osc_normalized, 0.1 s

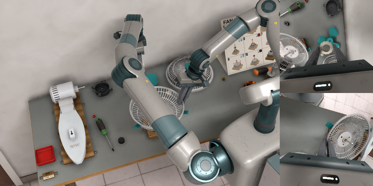R 495 46 140, 7 33 -94, 19 92 34, 7. L 756 123 210, 0 0 -100, 96 -29 0, 57. Base. Camera -420 647 1502, 60 -26 -76, -48 -87 -8

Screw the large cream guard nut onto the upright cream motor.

[0.000, 0.002, -0.013, 0.000, 0.000, 0.000, 1.00, 0.000, 0.000, 0.000, 0.000, 0.000, 0.000, 0.27, 0.000, 0.000, 0.000]
